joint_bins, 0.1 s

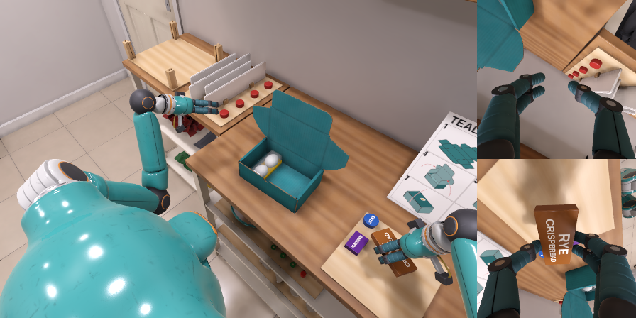R joints 57 81 -42 99 97 -79 -118, 477 -349 964, 14 23 -96, -85 52 0, 45, tips 0 -31 145, 12 32 146, -12 31 147. L joints 39 5 37 127 27 -105 -82, 517 315 1030, 82 -24 -52, -5 88 -48, 36, tips 0 27 145, 12 -25 147, -12 -26 147. Torso joints 478. Base. Camera 35 -267 1646, 47 45 -76, 66 -75 -4

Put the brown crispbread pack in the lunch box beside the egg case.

135 121 125 138 118 128 165 62 128 128 128 128 128 128 128 128 128 128 128 128 127 128 128 128 73 128 128 128 128 128 128 128 128 128 128 128 128 128
